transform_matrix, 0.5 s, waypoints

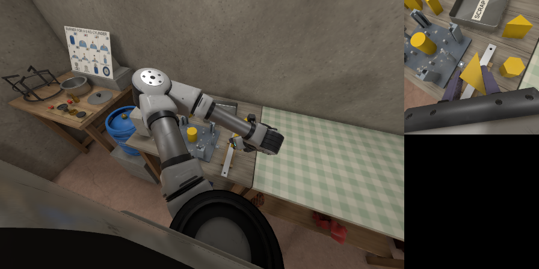R 641 -7 926, 51 39 -77, 61 -80 0, 37. Base. Camera 241 24 1431, 59 20 -79, 32 -95 0
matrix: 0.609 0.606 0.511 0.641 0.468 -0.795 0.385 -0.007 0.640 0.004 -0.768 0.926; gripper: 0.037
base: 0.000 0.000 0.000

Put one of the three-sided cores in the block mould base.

matrix: 0.579 0.655 0.486 0.656 0.500 -0.756 0.422 0.162 0.644 -0.001 -0.765 0.982; gripper: 0.000
